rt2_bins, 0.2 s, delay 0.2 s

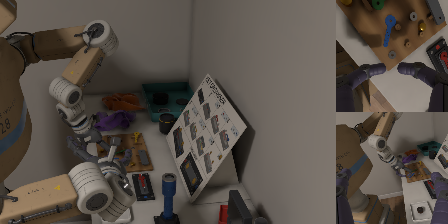R 384 -162 1132, -29 95 -7, 91 26 -33, 126, tips 0 -74 146, 0 74 147. L 316 195 864, 36 17 -92, 91 -28 31, 16, tips 0 17 130, 0 -16 131. Base. Camera 587 -1134 1716, -4 90 -44, 100 6 3

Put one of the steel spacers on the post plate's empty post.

0 128 129 128 128 128 128 0 128 128 128 128 128 128 131 131 122 116 155 127 224 128 128 128 128 128 128 128 128 128
